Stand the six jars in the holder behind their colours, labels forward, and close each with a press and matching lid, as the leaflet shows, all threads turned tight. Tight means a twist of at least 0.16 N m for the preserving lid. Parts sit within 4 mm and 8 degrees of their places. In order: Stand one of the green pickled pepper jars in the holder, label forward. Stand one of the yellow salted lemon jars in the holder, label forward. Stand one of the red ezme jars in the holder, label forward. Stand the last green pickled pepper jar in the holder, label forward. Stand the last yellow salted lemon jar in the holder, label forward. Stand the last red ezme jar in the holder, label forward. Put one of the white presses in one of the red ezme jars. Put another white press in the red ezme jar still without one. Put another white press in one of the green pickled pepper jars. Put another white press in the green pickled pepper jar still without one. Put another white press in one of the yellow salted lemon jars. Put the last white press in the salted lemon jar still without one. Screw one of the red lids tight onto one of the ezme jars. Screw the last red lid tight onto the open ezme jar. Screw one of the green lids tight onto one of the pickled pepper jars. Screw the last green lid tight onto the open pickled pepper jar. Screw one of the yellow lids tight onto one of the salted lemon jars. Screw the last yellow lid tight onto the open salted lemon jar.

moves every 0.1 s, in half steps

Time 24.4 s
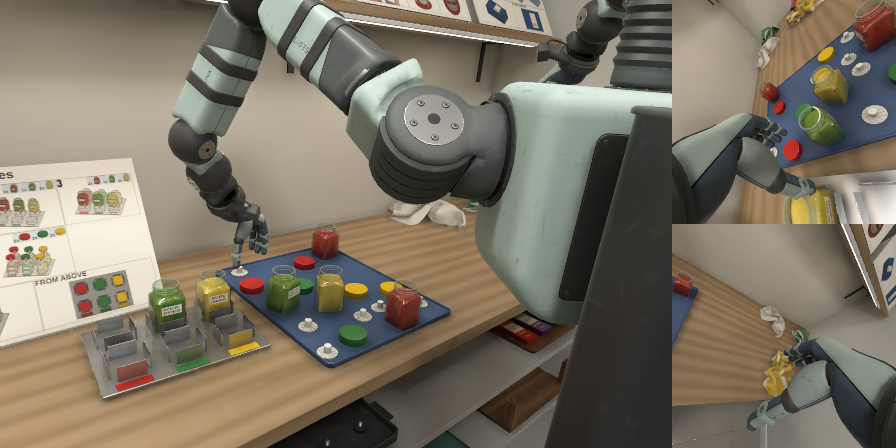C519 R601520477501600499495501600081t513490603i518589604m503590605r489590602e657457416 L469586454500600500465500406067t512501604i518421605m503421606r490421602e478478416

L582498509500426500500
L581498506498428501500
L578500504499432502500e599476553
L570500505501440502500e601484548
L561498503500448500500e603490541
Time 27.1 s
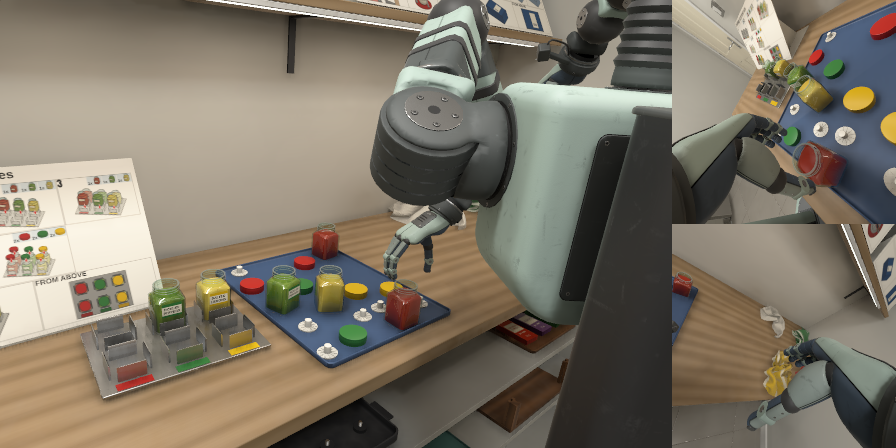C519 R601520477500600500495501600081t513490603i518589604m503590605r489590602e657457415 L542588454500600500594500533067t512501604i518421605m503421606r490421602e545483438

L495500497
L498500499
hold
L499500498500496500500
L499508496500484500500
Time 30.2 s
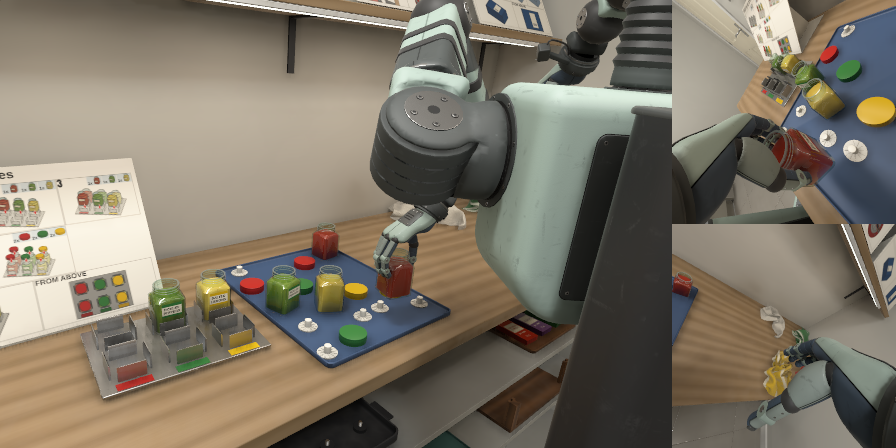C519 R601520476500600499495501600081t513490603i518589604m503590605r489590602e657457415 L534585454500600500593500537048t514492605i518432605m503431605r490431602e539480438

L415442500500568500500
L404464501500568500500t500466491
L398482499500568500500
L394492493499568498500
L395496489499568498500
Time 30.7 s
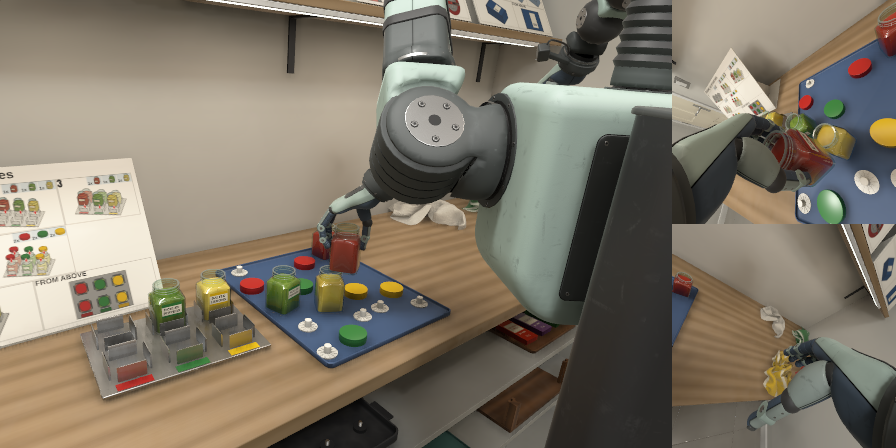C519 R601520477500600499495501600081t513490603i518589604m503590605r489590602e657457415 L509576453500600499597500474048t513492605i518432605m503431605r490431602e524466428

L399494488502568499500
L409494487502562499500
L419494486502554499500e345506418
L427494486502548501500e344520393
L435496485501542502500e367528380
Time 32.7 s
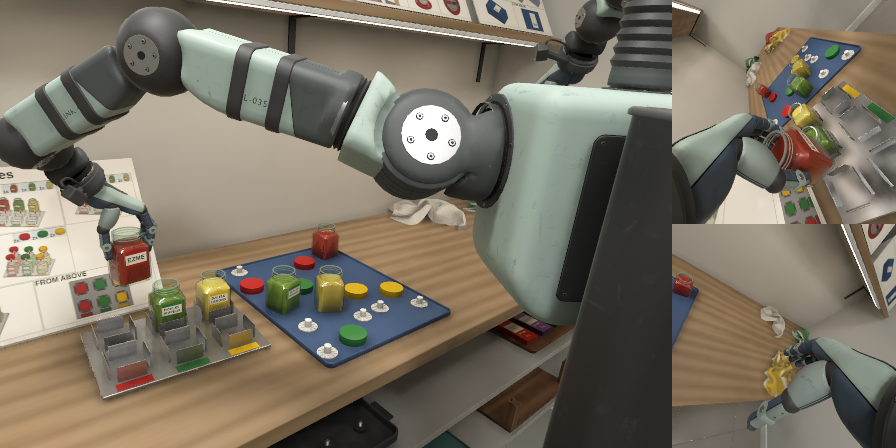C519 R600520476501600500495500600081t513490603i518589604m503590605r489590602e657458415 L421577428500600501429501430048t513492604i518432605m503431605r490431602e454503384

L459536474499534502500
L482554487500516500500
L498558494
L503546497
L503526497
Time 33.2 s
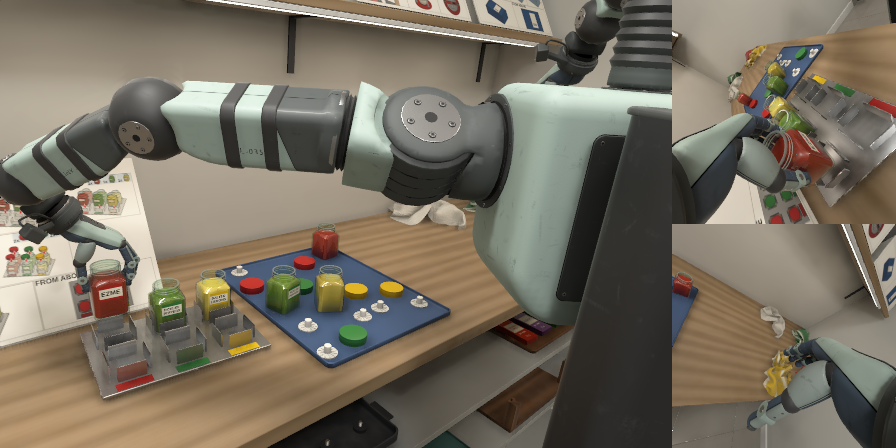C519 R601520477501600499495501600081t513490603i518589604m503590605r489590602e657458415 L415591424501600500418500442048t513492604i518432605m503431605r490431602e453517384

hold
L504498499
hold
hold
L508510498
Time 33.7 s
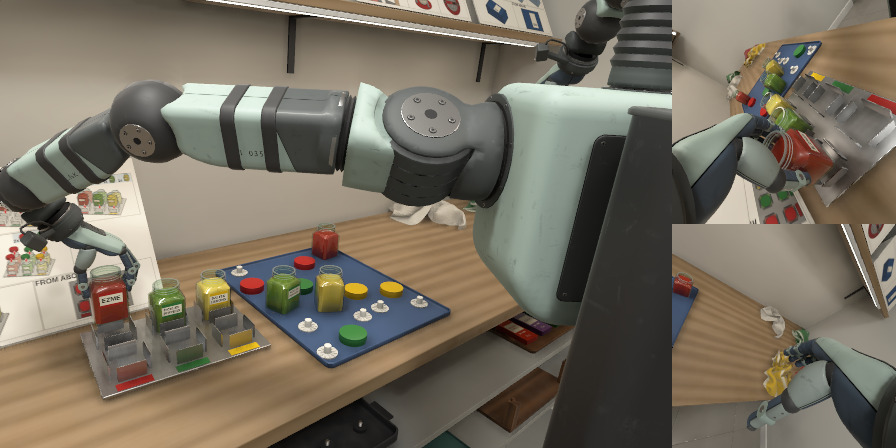C519 R601520477501600500495501600081t513490603i518589604m503590605r489590602e657458415 L414592424500600500418500442048t513492604i518432605m503431605r490431602e453517384

L510526497
L508532498
L504530499
L503528497
L503522497
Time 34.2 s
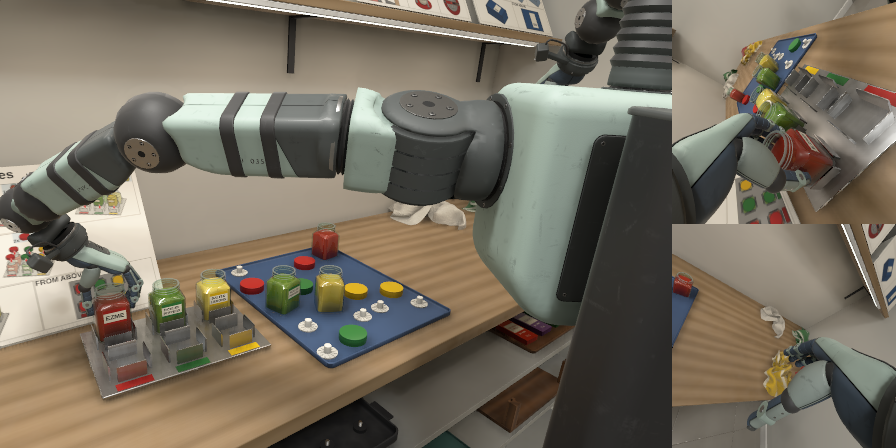C519 R601520477501600500495501600081t513490603i518589604m503590605r489590602e657458415 L415601424500600500418500442048t513492604i518432605m503431605r490431602e453521386

L503510497
hold
hold
hold
Lt500474495i500515498m500508498r500504499
Lt500491500i500505500m500503500r500501500
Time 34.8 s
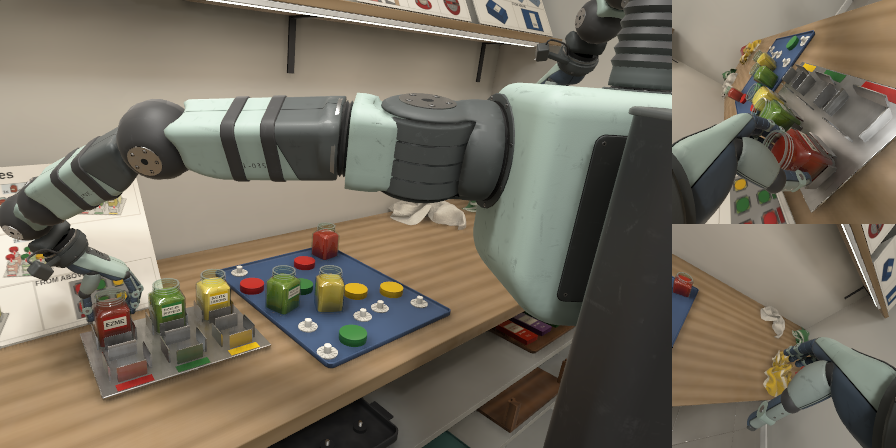C519 R601520476501600500495501600081t513490603i518589604m503590605r489590602e657458416 L415603424500600500418500442048t513493604i518432605m503431605r490431602e453523386

L504494499t500501500i500499500m500499500r500499500
L504492499
L504490499i500499500m500499500r500499500
L503488497t499500500i500499500m500499500r500499500
L504476499t500502500i500497500m500497500r500497500
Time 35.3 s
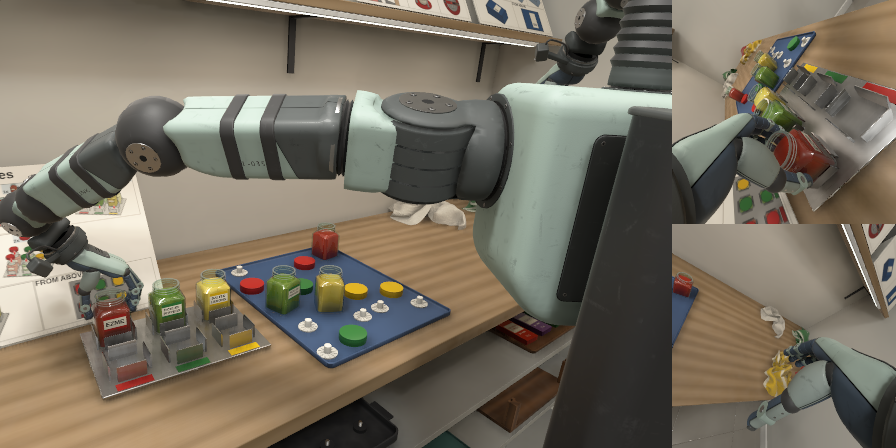C519 R601520477501600499495501600081t513490603i518589604m503590605r489590602e657458416 L415601424500600500418500442053t513495604i518429605m503429605r490429602e453522386

L506462498t500506500i500493500m500494500r500493500
L508448500t500503500i500495500r500494500
L513438500t500504500i500494500m500494500r500493500e500474492
L528440509500496500500m500495500
L554460522500492500500i500498500m500498500r500498500
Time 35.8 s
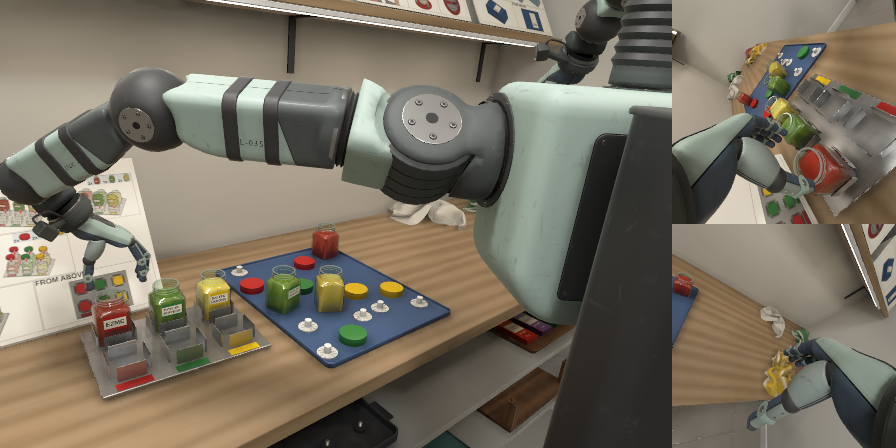C519 R601520476501600500495500600081t513490603i518589604m503590605r489590602e657457416 L419588427499600500420500441067t513501604i518421606m503421605r490420603e453514385

L580478537500490500500
L599490546499486498500
L608496550499484498500
L611498551499484498500e548428571
L609500552500484500500e551438560
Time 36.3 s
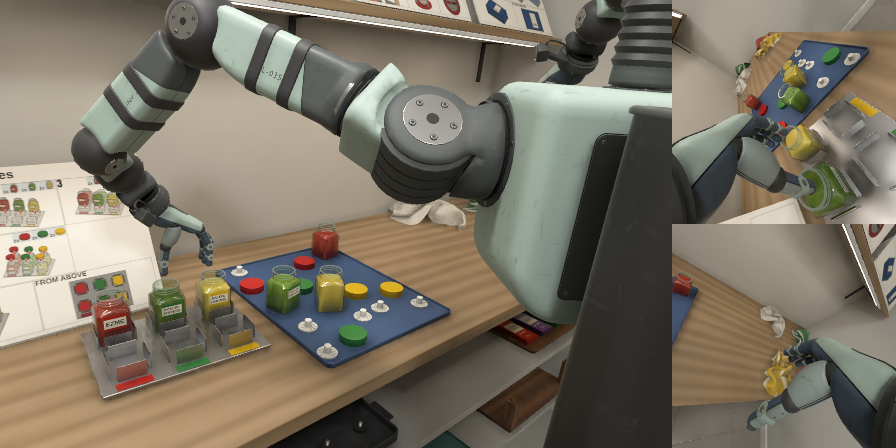C519 R601520477501600499495501600081t513490603i518589604m503590605r489590602e657457416 L445586440500600499428499430067t513501604i518421606m503421605r490420602e462492402

L609498554502484499500
L609498554502486499500
L607500554500486500500
L602500549500486500500
L589502543499488498500
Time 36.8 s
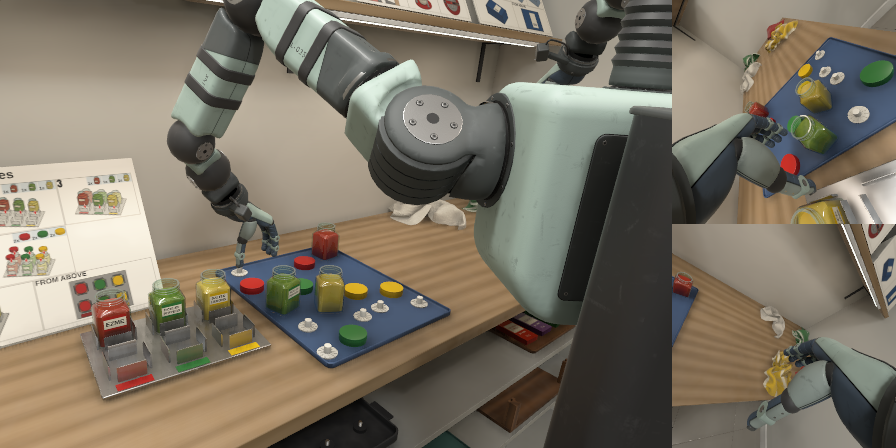C519 R601520477501600499495501600081t513490603i518589604m503590605r489590602e657457415 L473587455500600500439500421067t513501604i518421606m503421605r490420602e476481416

L570504534499490498500
L548506521500492500500
L529504512
L514500504
hold
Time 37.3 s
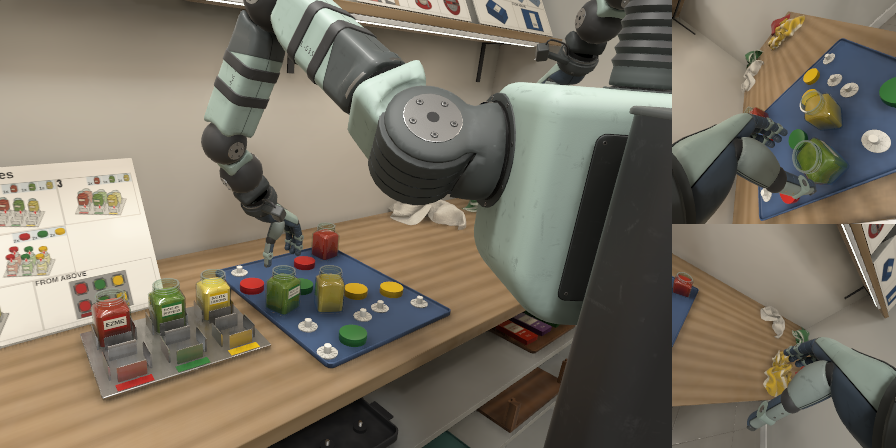C519 R601520476501600500495500600081t513490603i518589604m503590605r489590602e657457415 L482588460500600500442500418067t513501604i518421606m503421605r490420602e482479421

L501498498
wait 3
L504498499
L506498498
hold
hold
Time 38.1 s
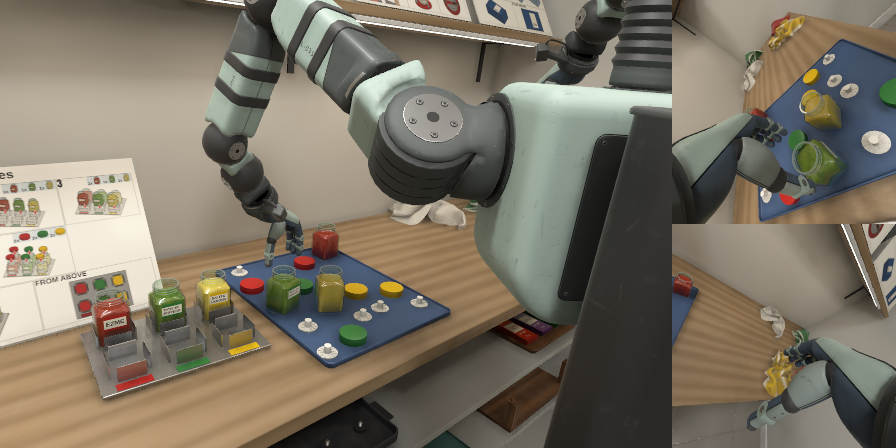C519 R601520477501600500495501600081t513490603i518589604m503590605r489590602e657457415 L482588460500600500442500418067t513501604i518421606m503421605r490420602e482479421

L506516498500494500500
L508536500500488500500
L508554500500488500500
L504560499t500498500i500501500m500501500r500501500
L501548498t500495500i500504500m500505500r500504500
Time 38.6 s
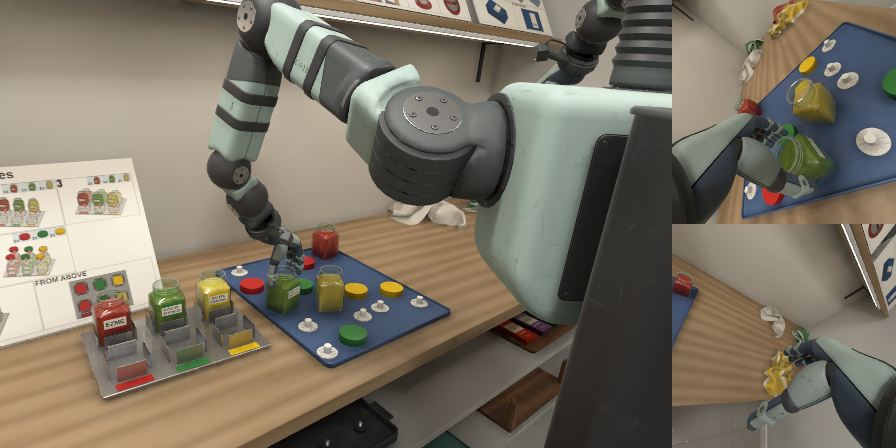C519 R601520477501600499495501600081t513490603i518589604m503590605r489590602e657457415 L483600460500600500448500415066t513500605i518422606m503422605r490421602e479487424

L501530498t500495500
L503514497t500495500i500504500m500505500r500504500
Lt500495500i500504500m500505500r500504500
Lt500495500i500504500m500505500r500504500
Lt500495500i500504500m500505500r500504500
Lt500501500i500504500m500501500r500505500
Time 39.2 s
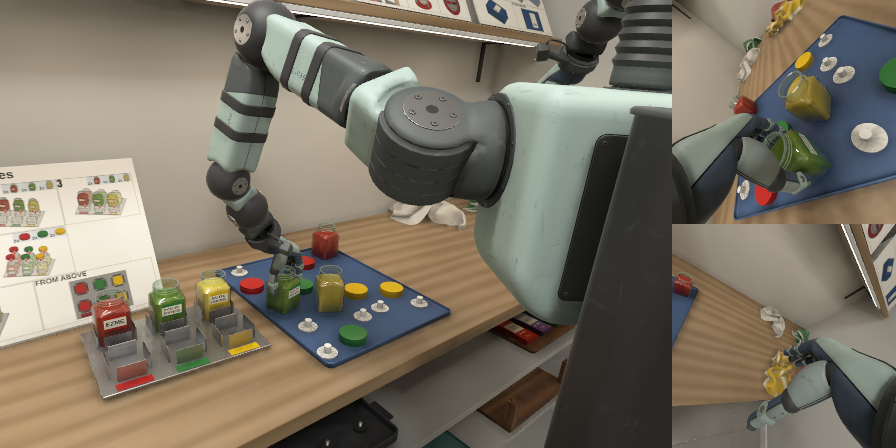C519 R601520476501600500495500600081t513490603i518589604m503590605r489590602e657457415 L483603460500600500448500415052t513494604i518429606m503429606r490428602e478491425

Li500504500r500505500
Lt500498500i499500500r500500499
Lt500484499i500505499m500504499r500501500
Lt501471496i500512499m500508499r500503500
Lt502465492i500518497m500510498r500505500
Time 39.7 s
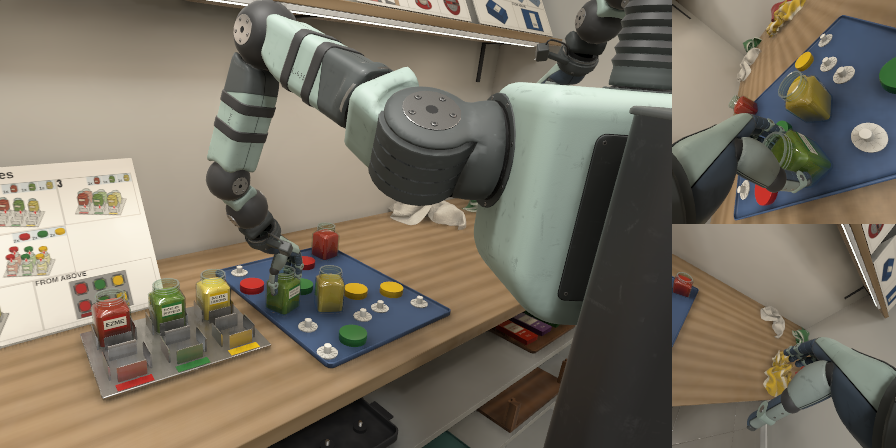C519 R601520476501600500495501600081t513490603i518589604m503590605r489590602e657457415 L483603460500600500448500415049t513492605i518431605m503430605r489430602e478491425

L502498499t502467492m500511498
Lt502466492i499520497m500512498
L502498499500498500500
Lt501467491
L501498498t501466491r501505499
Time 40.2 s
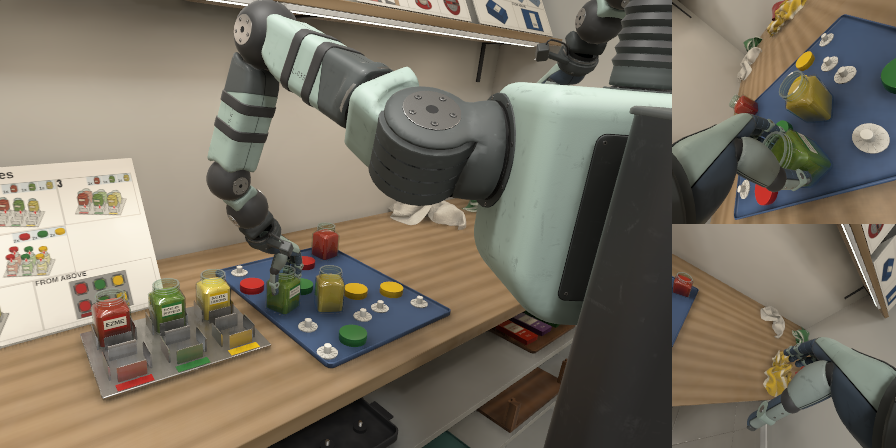C519 R601520476501600500495501600081t513490603i518589604m503590605r489590602e657457415 L483603460500600500448500414048t514491605i517431605m503431605r489430602e478491425

L501494498
L501474498
L502448499
L504418499
L503398497
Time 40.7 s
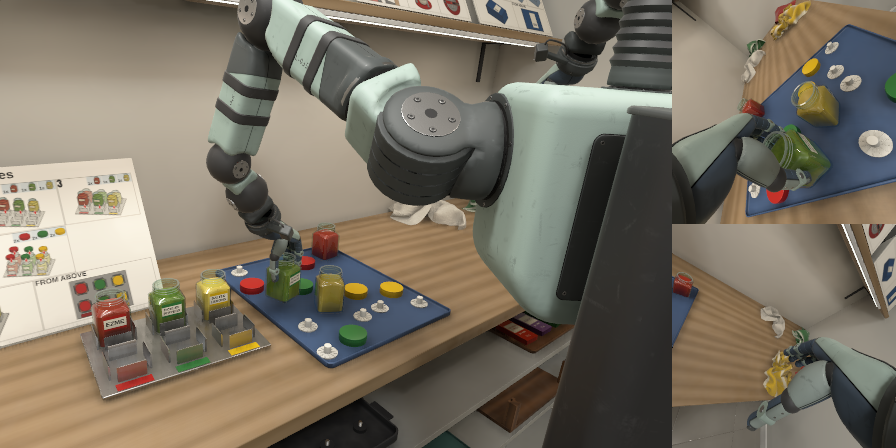C519 R600520477501600499495501600081t513490603i518589604m503590605r489590602e657457415 L483593460500600500449500414048t514491605i517431606m503431606r490430602e481483422

L497400490501504502500
L486418481500508500500
L465448458500514500500
L442474438500518500500t500466491m501512497r500505500
L430490423500520500500
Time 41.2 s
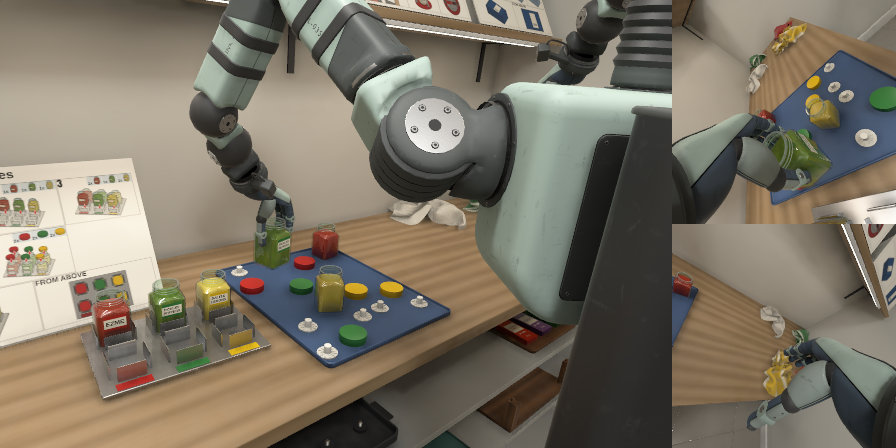C519 R601520477501600499495501600081t513490603i518589604m503590605r489590602e657457415 L476576452500600500441500419048t514491605i517431606m503431605r490430602e483470412

L425494415500522500500
L427496413500524500500
L429496412500524500500
L430496416500522500500
L431500420500520500500
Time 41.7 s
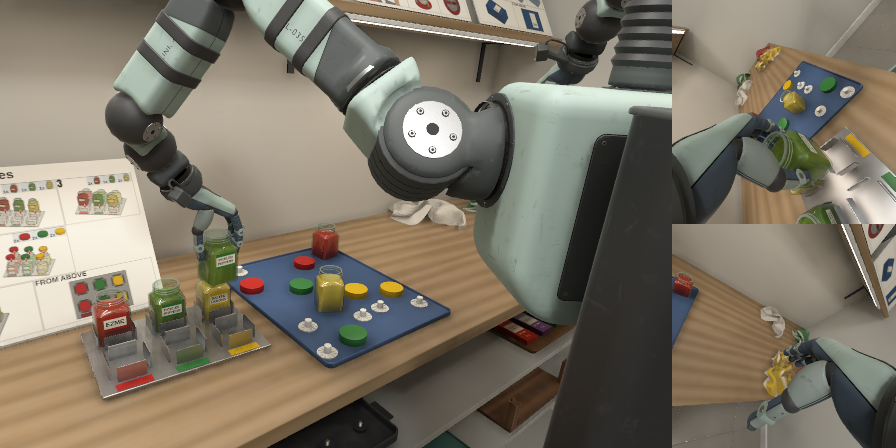C519 R601520476501600500495501600081t513490603i518589604m503590605r489590602e657457415 L456575429500600500425500434048t513491605i517431606m503431605r489430602e471475401

L444514435500518500500
L461532453500514500500t499466491
L482554474
L495564491
L501554498
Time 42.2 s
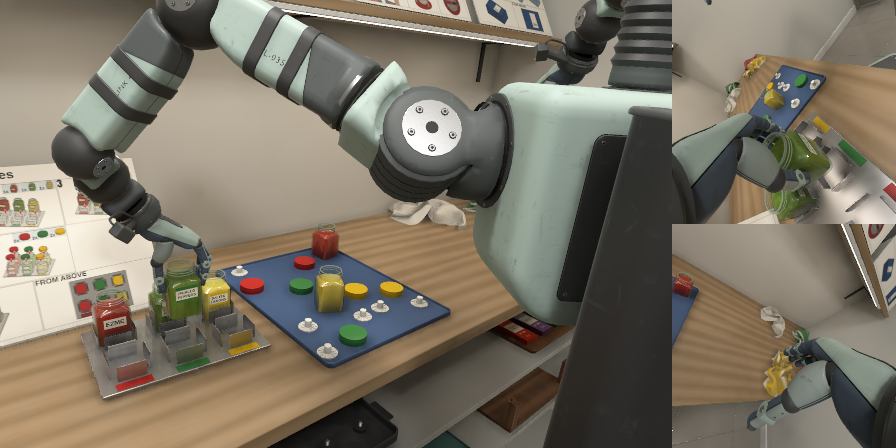C519 R601520476501600500495501600081t513490603i518589604m503590605r489590602e657458416 L446587419501600500419501442048t512492605i517431606m503431605r489430602e462487397

L503534497501500502500
L503514497
hold
hold
hold
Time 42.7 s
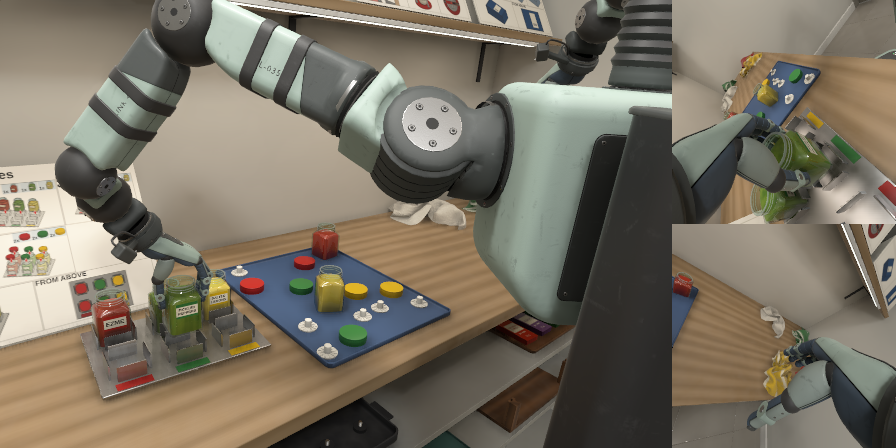C519 R601520476501600500495500600081t513490603i518589604m503590605r489590602e657458415 L446592419500600500419500442048t512492605i517431606m503431605r489430602e461491397

L502496499
hold
L503502495
L505514490
L505522490
L505522494
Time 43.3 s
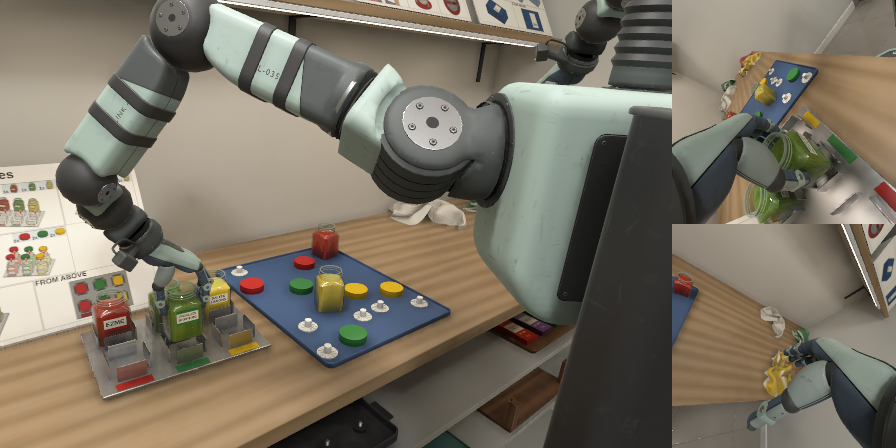C519 R601520476501600500495501600081t513490603i518589604m503590605r489590602e657458416 L447595418500600500419500442048t512492605i517431606m503431605r489430602e460493397

L503522497
L501522498
L501520498
L503518497
L503512497
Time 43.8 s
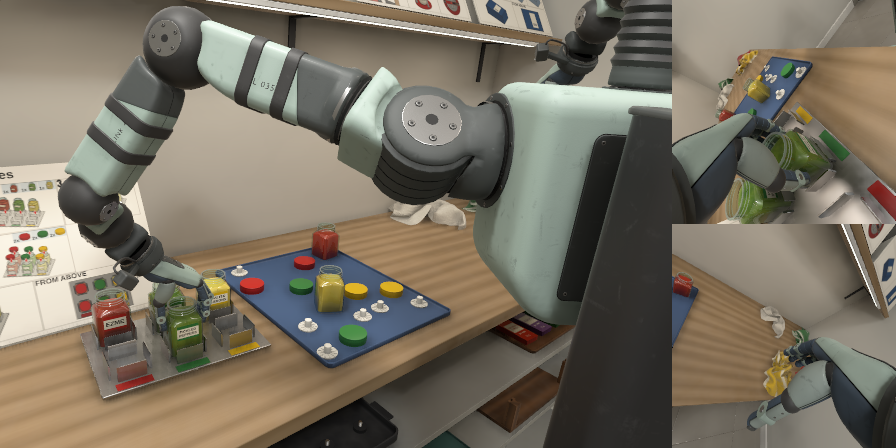C519 R601520477501600500495501600081t513490603i518589604m503590605r489590602e657458416 L447602418500600500419500442048t512492605i517431606m503431605r489430602e458498396

Lt502466491
hold
hold
L502496499
L502498499t501474495i500514498m500509498r500504500
Lt500491500i500505500m500503500r500501500
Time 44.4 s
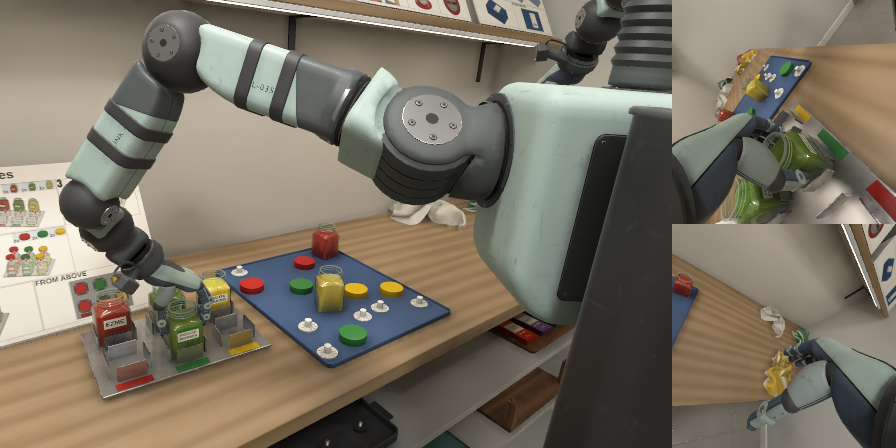C519 R601520477501600500495501600081t513490603i518589604m503590605r489590602e657458416 L447603418500600500419500442048t513492605i517431606m503431605r489430602e458499396

L503494497t500501500i500499500m500499500r500499500
L503492497
L502492499i500499500m500499500r500499500
L502492499t500499500i500499500m500499500r500498500
L501488498t500502500i500497500m500497500r500497500
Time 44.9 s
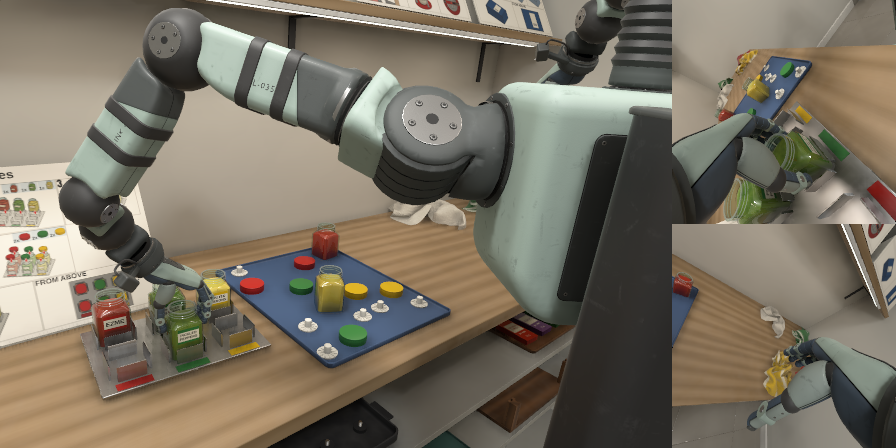C519 R601520476501600500495501600081t513490603i518589604m503590605r489590602e657458416 L447602418500600500419500442053t513494605i517429606m503429606r489429603e458498397

L501468498t500507500i500494500m500494500r500494500
L504448499500496500500t500504500i500496500m500496500
L512434507500482500500t500504500i500494500m500494500r500494500
L523436514500466500500t500502500i500495500m500495500r500495500
L539456526500446500500i500497500m500497500r500497500e532438501
